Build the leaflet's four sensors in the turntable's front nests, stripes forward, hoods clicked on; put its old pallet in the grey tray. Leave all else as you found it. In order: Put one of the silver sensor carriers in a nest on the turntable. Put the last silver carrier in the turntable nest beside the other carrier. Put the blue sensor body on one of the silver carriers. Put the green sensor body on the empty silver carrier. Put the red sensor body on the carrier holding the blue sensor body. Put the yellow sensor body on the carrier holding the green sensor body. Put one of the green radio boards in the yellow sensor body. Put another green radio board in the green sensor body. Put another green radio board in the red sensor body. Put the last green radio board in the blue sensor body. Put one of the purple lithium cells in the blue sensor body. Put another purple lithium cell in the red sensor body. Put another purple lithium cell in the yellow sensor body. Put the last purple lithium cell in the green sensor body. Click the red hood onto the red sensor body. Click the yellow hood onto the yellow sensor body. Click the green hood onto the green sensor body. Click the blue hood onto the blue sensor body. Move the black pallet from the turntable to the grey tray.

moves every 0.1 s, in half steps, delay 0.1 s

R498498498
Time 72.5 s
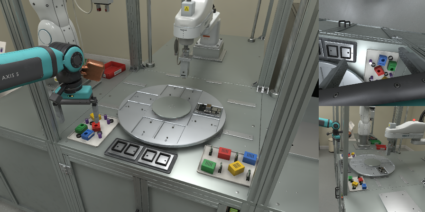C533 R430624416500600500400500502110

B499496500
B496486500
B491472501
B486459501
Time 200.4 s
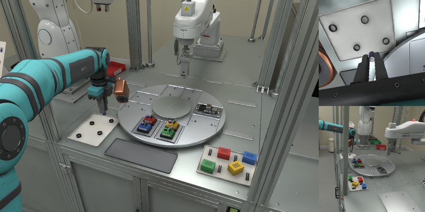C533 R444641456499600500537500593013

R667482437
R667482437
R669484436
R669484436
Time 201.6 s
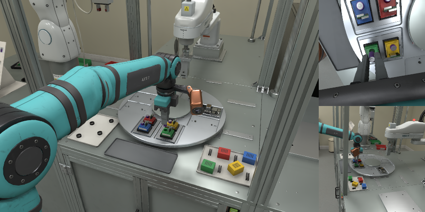C533 R505639435500600500537500593013

hold
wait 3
R496496498
hold
hold
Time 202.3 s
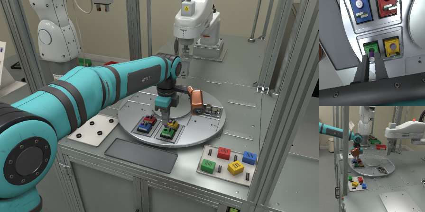C533 R506639434500600500537500593013

R496500498
R496504498
R498508498
R498512498
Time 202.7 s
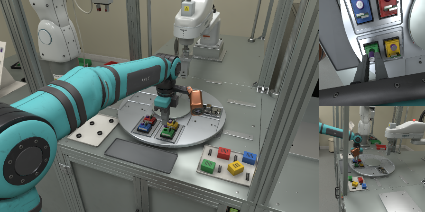C533 R505640434500600500537500593013

R498514498
R498514498
R498514498
R498514498
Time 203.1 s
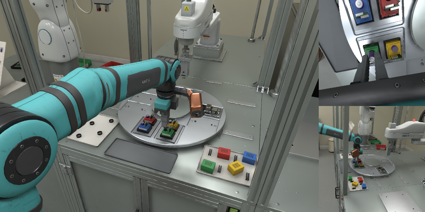C533 R505642434500600500537500593013

R498514498
R498514498
R498512500
R498514500
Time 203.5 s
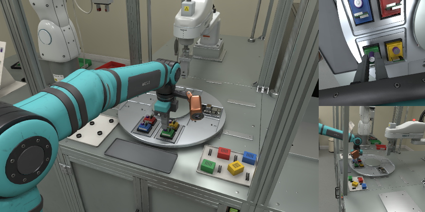C533 R505644434500600500537500593013

R498518500
R498520498
R498512498
hold
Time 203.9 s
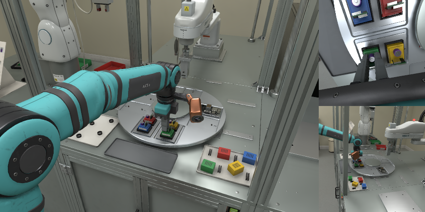C533 R505647435500600500537500593013

hold
hold
R498498498
hold
hold
hold
R498496498
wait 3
R498498498500500500510
R498498498500500500509
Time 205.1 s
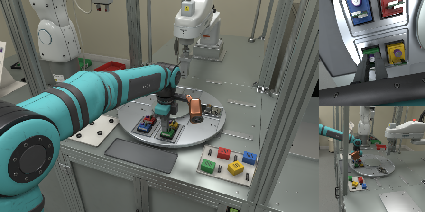C533 R505648435500600500537500593013

hold
hold
R498492498
R500470498
R504444496502496500500
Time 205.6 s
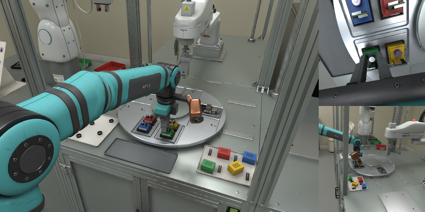C533 R505648435500600500537500593022

R526424485502478500500
R551418475500454500500
R581446462500432500500
R599482456500416500536
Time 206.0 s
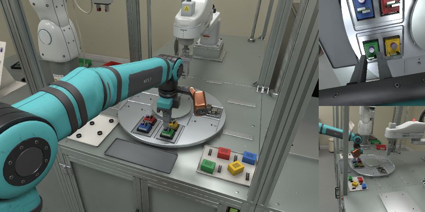C533 R508639433500600500529500596022

R609512452500408500500
R613526450500404498500
R615530450500402498500
R615532448502402498500
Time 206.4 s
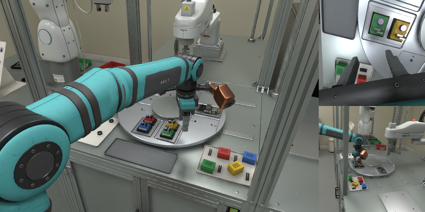C533 R524638427499600500484500599058

R615532448500400498500
R615534448500402498500
R613532450500404498500
R607530452502408498500
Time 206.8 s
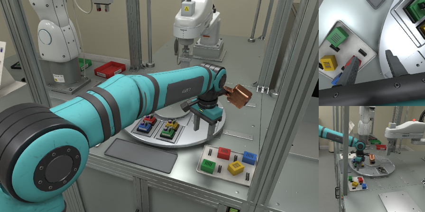C533 R542643419500600500436500577058

R591526458502422500500
R569518467500440500500
R542510479500462500500
R522504488
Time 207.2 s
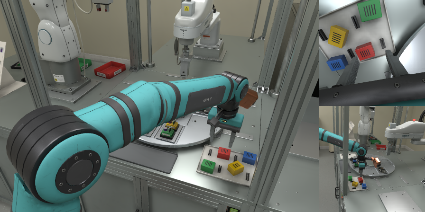C533 R557648413500600500409500542058

hold
hold
hold
hold
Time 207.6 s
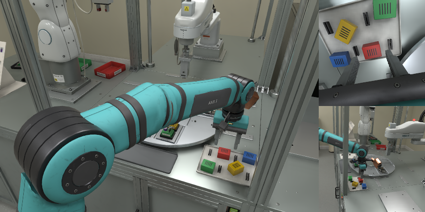C533 R560649411500600500406500534058

R498516500
R498534500
R498544500
R498544500
R498538498
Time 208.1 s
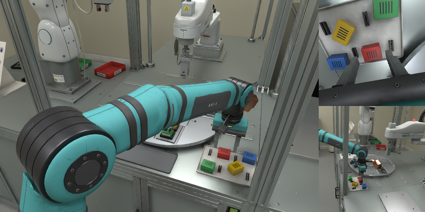C533 R560653412500600500406500535058

R496532498
R498522498
hold
hold
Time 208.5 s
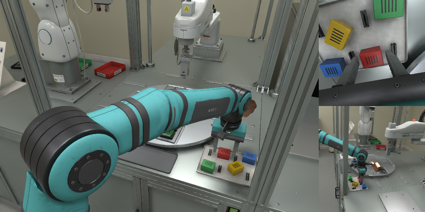C533 R560658412500600500406500535058

R498500498500500498474
hold
hold
hold
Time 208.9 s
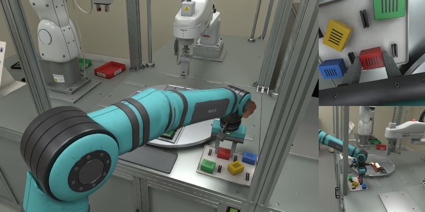C533 R560659412500600500406500535043

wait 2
R498480500
R498460500
R490426504
R478402510
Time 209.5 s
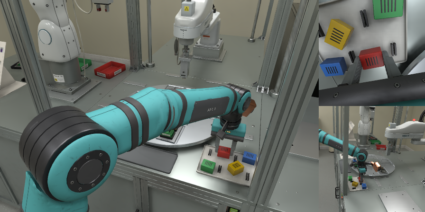C533 R560657412500600500406500535043

R449396529
R415406548500502500500
R387434566
R368460579
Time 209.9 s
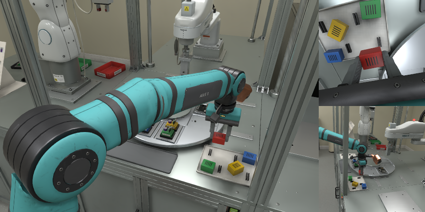C533 R552642417501600500406501535043

R360480585
R356488587502502502500
R356492587
R356492587
